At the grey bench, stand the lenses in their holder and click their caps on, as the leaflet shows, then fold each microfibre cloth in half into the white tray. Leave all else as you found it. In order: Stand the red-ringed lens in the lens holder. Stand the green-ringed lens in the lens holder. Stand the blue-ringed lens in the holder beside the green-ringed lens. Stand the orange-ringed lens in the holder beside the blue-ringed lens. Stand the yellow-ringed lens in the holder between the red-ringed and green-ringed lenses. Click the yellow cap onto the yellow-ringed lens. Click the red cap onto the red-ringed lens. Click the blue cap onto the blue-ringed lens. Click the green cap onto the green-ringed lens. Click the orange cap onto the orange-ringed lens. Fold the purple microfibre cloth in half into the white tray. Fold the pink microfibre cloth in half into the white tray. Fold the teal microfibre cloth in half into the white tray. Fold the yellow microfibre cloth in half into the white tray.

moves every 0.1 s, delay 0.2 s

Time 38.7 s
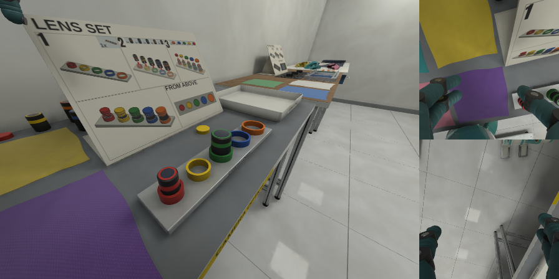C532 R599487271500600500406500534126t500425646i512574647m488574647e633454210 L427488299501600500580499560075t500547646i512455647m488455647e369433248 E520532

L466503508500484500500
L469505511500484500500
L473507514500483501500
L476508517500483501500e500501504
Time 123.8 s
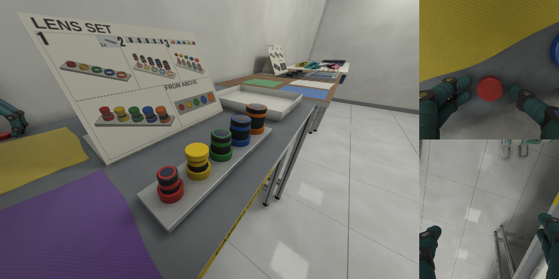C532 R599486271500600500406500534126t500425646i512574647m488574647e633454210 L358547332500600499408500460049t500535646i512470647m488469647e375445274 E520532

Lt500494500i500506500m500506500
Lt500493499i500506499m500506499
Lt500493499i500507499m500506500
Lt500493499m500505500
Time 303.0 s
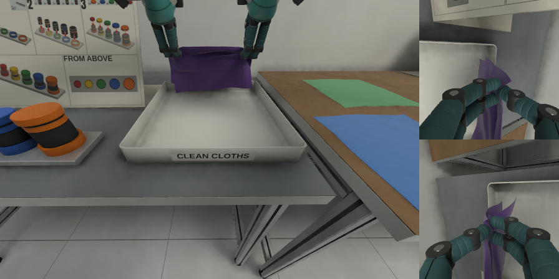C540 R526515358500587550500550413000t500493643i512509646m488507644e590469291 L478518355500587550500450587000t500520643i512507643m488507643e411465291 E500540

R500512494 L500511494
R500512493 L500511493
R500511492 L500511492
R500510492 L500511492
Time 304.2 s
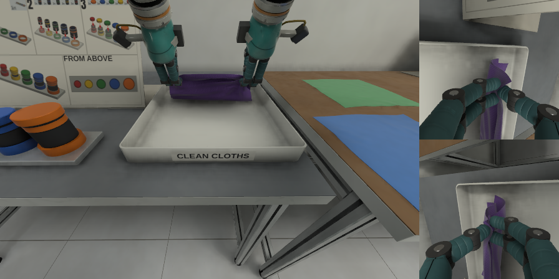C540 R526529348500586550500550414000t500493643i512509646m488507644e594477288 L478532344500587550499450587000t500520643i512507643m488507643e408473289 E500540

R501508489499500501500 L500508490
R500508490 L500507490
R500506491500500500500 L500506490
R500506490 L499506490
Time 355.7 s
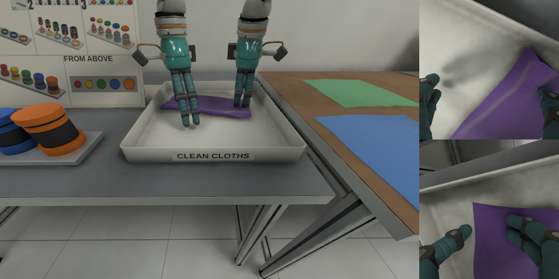C540 R524541350503599517484517403046t500468646i512532646m488531647e580477293 L484543334503600493465507593126t500575646i512426647m488426647e421479294 E500540

R502504503501498500500
R502504503501498500500i500501501 L501501499
R502504503501498500500
R502504503500498499500 L501501499
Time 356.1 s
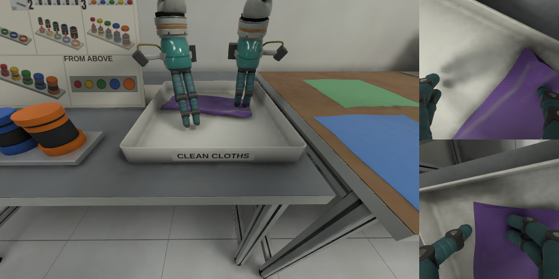C540 R524541351502599517486517402046t500468646i512532646m488531647e580477293 L484543333503600493465507593126t500575646i512426647m488426647e421479294 E500540

R502504503500498499500
R502504503501497500500 L500501499
R502504503i500501501
R502504502500498500500 L501501499t500498500
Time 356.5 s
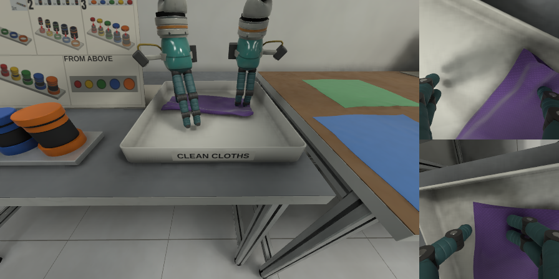C540 R524541352501599517490517402046t500468646i512532646m488531647e580476293 L484543333503600493465507593126t500575646i512426647m488426647e421479294 E500540

R502504502500498500500i500500502
R502504503501498500500 L501501499
R502504503501498500500
R502504503500498499500
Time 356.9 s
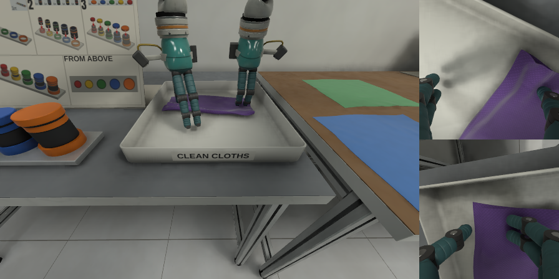C540 R524541352501599517493517402046t500468646i512531647m488531647e580476293 L484543332503600493465507593126t500575645i512426647m488426647e421479294 E500540

R502505503500498499500i500502501 L501501500
R501505503500498500500 L501501499t500499501
R502504502500498500500i500503500
R502504503501498500500 Lt500499501
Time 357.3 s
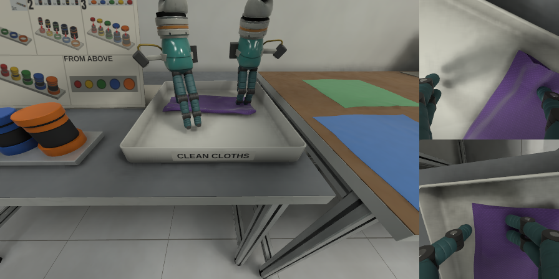C540 R525541354501599517496517402045t500468646i512530647m488531647e579476294 L485543332503600493465507593126t500575645i512426647m488426647e421479294 E500540

R502504503501498500500 L501501500t500499501
R502504502500498500500 L501501499
hold
R501504501
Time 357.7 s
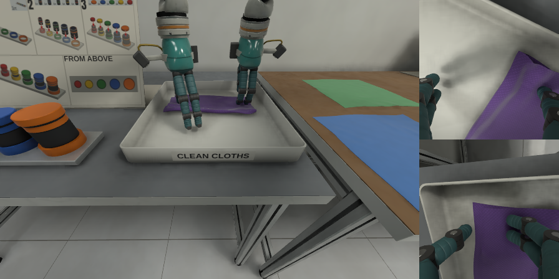C540 R525541354500599517499517401046t500468646i512531647m488531647e579476294 L485543332503600493465507593126t500575646i512426647m488426647e421479294 E500540

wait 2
L500497500
L500493501
L499491502t500499500
R502504501501500500500 L497492503t500500499
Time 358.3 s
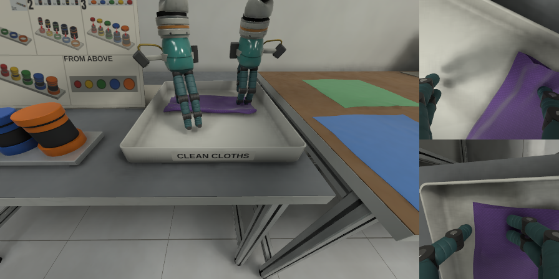C540 R525541355500599517499517401046t500468646i512531647m488531647e579476294 L485542331503600493465507593126t500575646i512426647m488426647e421479294 E500540

L495495506
L494498508
L493500509t500501500
R501504500i500501501 L492501509
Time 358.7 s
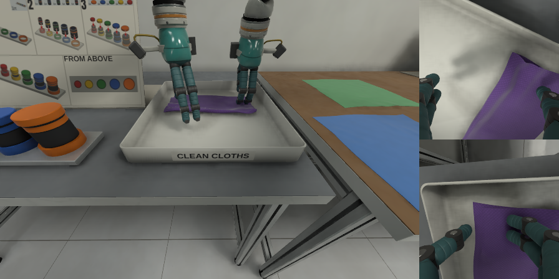C540 R525541355500599517500517402046t500468646i512531647m488531647e579476294 L484539333503600493465508593126t500574645i512426647m488426647e420477295 E500540

L492501509
L493500509
L493500509
L493501508
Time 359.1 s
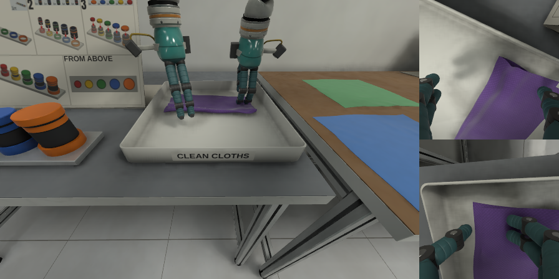C540 R525541355500599517499517401046t500468646i512531647m488531647e579476294 L480539337503600493465508593126t500575645i512426647m488426647e420477295 E500540

L493501508
L494502508
L496503506
L498504503
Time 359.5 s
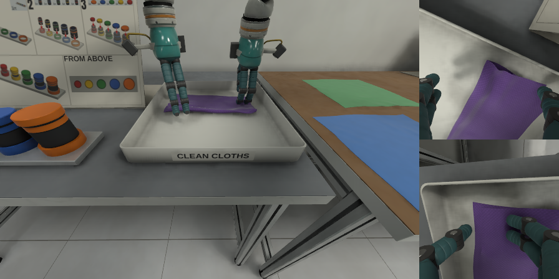C540 R525541355500598517500517402046t500468646i512531647m488531647e579476294 L477539340503600493465508593126t500575645i512426647m488426647e420476295 E500540

Ri500501501 L499504501
L500504500
Rm500501500 L500503500
hold
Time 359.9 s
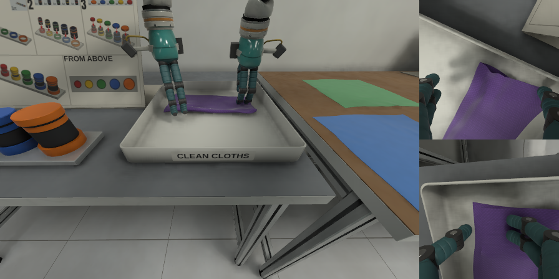C540 R525541355500599517500517402046t500468646i512531647m488531647e579476294 L476541341503600493465508593126t500575645i512426647m488426647e420477294 E500540

L500501501
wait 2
L500501500
L500503500
L500504500
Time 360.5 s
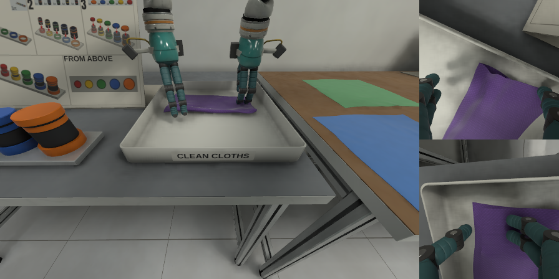C540 R525541355500598517500517402046t500468646i512531647m488531647e579476294 L476541342503600493465508593126t500575645i512426647m488426647e420477294 E500540

L501504501
L500503501
L500503501
L500502502
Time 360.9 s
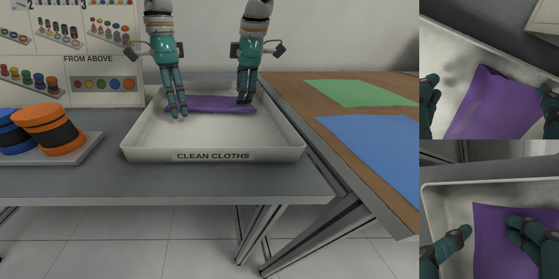C540 R525541355500598517500517402046t500468646i512531647m488531647e579476294 L476542342503600493465508593126t500575645i512426647m488426647e421478294 E500540

L500501504
Ri500502500 L501501505
L501501504
L501501504
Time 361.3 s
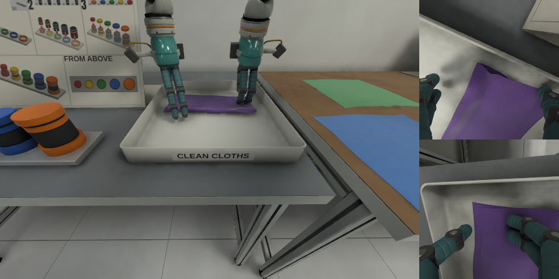C540 R525541355500598517500517402046t500468646i512531647m488531647e579476294 L476543342503600493465507593126t500575645i512426647m488426647e421478295 E500540

L500501505
Ri500502501 L500501505
L500501504
L500501504
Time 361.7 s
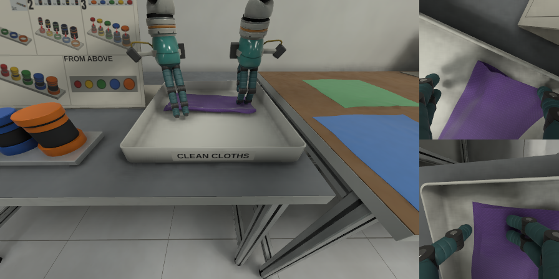C540 R525541355500598517500517402046t500468646i512531646m488531646e579476294 L477543344503600493465507593126t500575645i512426647m488426647e423478295 E500540

L500501505
L500501505
Rm500502501 L501501504
L501501504
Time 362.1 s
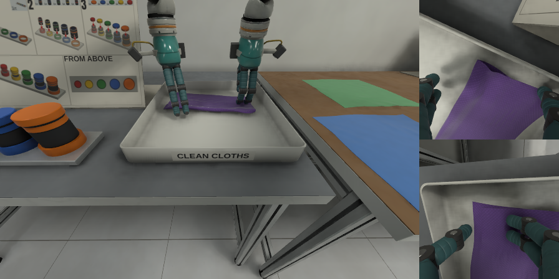C540 R525541355500598517500517402046t500468646i512531646m488531646e579476294 L477543346503600493465507593126t500575645i512426647m488426647e425477295 E500540

L500501504
Ri500502501
hold
L500501501
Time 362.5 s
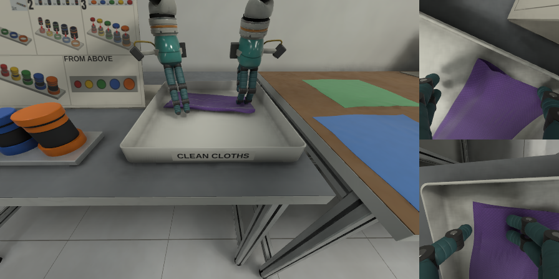C540 R525541355500598517500517402046t500468646i512531646m488531647e579476294 L477543348503600493465507593126t500575645i512426647m488426647e426477296 E500540

hold
R501503500i500502501 L500500501
R501497500 L500494500
R501490500m500502500 L500487500
R501483500i500501500m500500499 L500482500
R501481499i500499500 L500482499
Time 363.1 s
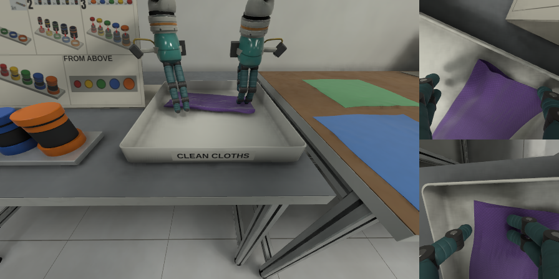C540 R525541354500599517500517401047t500468646i512532647m488532647e579477293 L477542347503600493464508593126t500575645i512426647m488426647e426478294 E500540

R500489499i500499499m500499500 L500490499
L500497500
R500501500
hold
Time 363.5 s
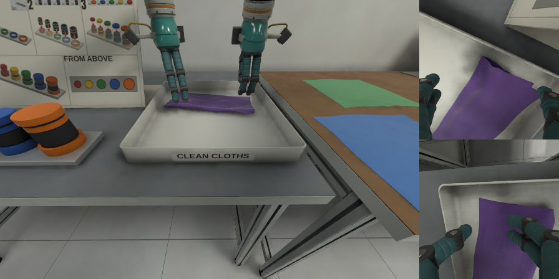C540 R525534354500598518500518402046t500468646i512532647m488532646e580473294 L477535348503600493465508593126t500575645i512426647m488426647e425473296 E500540

R500498499t500503500i500497500m500497500 L500499499t500496500i500504500m500505500
R500492495t500504499m500497499 L500493497t500488500i500512500m500512500
R500486490499500500500t500503500m500497500 L500485494500501500500t500488500i500512500m500512500
R501483481498500500500t500505499i500496499m500496499 L500482488500503500500t500490500i500511500m500511500
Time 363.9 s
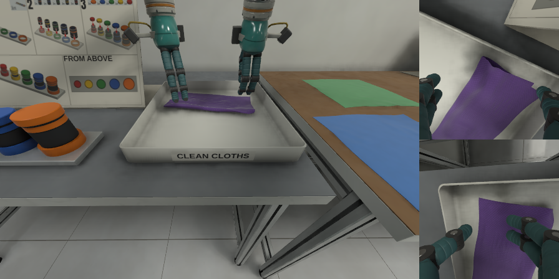C540 R525534353500598518500518402044t500469646i512530647m488530647e581474294 L476536346503600493464508593126t500573646i512429647m488429647e425474295 E500540

R500484474497500500500t500500501i500499500m500501500 L499483481501504500500t500493500i500511500m500511500
R501484468496500500500t500499500m500500501 L499483475501506501500t500494500i500511500m500511500
R501483464495500500500m500501501e516490495 L499483470501508501500t500495500i500511500m500511500
R501483462495501500500t500499500e516490495 L499482467501508500500t500494500i500511500m500511500
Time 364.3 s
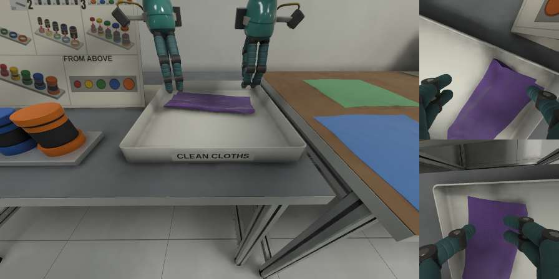C540 R525525342500599514501514401039t500472645i512528646m488528646e587470292 L476527338502600494470506595096t500559646i512446647m488446647e418470293 E500540

R500483462496501500500e514492495 L499483465501508500500t500493500i500511500m500511500
R500484462496500500500e513493495 L499483464501509501500t500492500i500511500m500511500
R501483462495500500500 L499482464501509500500t500491500i500512500m500512500
R501484462495500500500 L500483465501508500500t500491500i500512500m500512500
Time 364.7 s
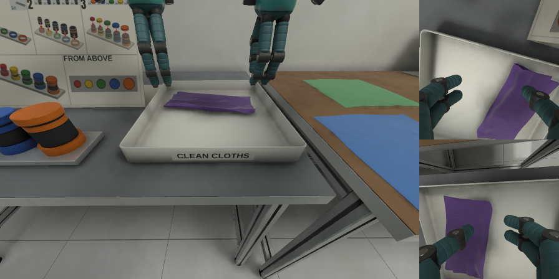C540 R525519327500600510500510400040t500471645i512528646m488528647e592467290 L476520325501600497481504598078t500552646i512457647m488457647e411468291 E500540

R500484464495500500500 L499484467501508501500t500491500i500510500m500506500
R501485468495500500500 L499485470501507501500t500491500i500505500m500506500
R501488473496500500500 L499488474500506500500t500489500i500503500
R500491479 L500491481500505500500m500501500
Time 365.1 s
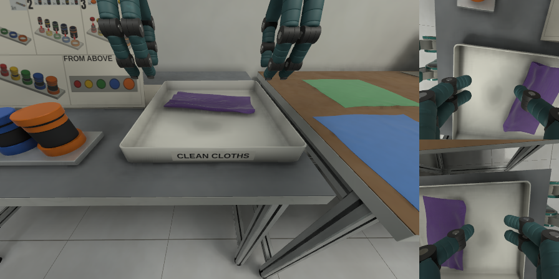C540 R526510309500600503500503400040t500471645i512528646m488528647e597463288 L475511309500600500494500600054t500540646i512470647m488469647e404464288 E500540

R500494486498500500500 L500493487500503500500t500496499i500505499m500505499
R500497493 L500496493t500496500i500501500m500501500
R500499498 L500499498500501500500t500495499i500503499m500504499
Lt500490498i500506499m500506499
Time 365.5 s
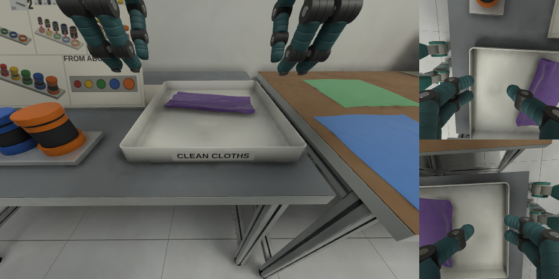C540 R526508303500600501500501400040t500471645i512528646m488528647e598462288 L475508302500600500499500600043t500533646i512473647m488472647e403462288 E500540

Lt500499500i500499500m500499500
hold
Lt500503501 B500501500
B500502500
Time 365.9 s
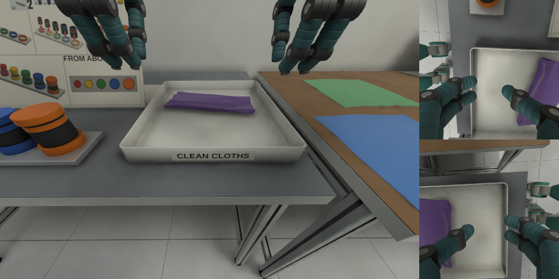C540 R526507302500600500500500400040t500471645i512528646m488528647e598462288 L475508302500600500500500600035t500527645i512475646m488475646e403462288 E500540

B500504500
B500505500
B500506500
B499508500
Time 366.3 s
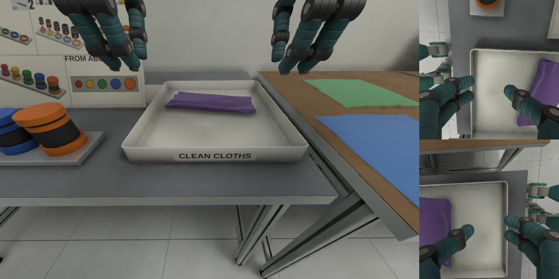C540 R526507303500600500500500400040t500471645i512528646m488528647e598462288 L475508302500600500500500600040t500529646i512472646m488472647e403462288 E500540

B499509500
B500510500
B500512500
B499514500
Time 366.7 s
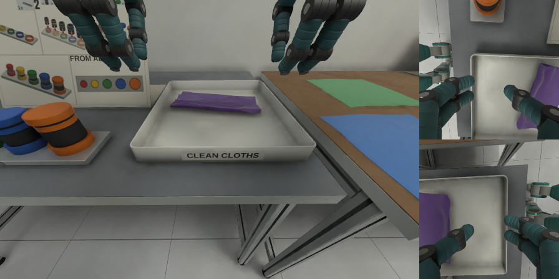C540 R524505304500600500499500400040t500471645i512528646m488528647e596459289 L473506305500600500501500600040t500529646i512472646m488472647e401460291 E500540

B499515499
L499500499 B499516499
B499517500
B499518500
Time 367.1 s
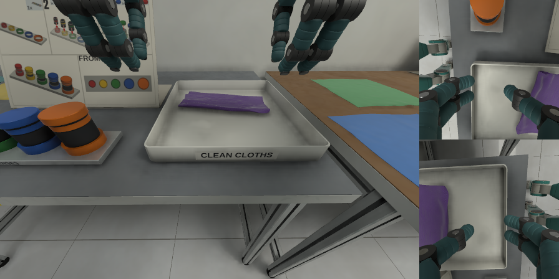C540 R523507302500600500499500400040t500471645i512528646m488528647e594461286 L472508302500600500501500600040t500529646i512472646m488472647e399462289 E500540

B500520500
B499521500
B499522500
B499524499
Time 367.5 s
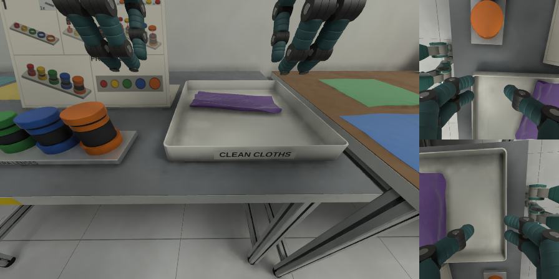C540 R524508302500600500500500400040t500471645i512528646m488528647e597462287 L473509302500600500500500600040t500529646i512472646m488472647e402463287 E500540

B499525499
B499526500
B499527500
B499528500
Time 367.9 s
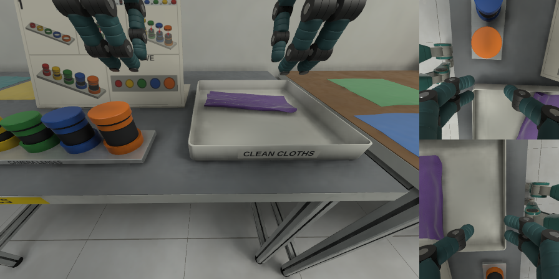C540 R525504303500600500501500400040t500471645i512528646m488528647e598458289 L475505302500600500499500600040t500529646i512472646m488472647e402458287 E500540

B498529500
B498530499
B499531499
B499532500
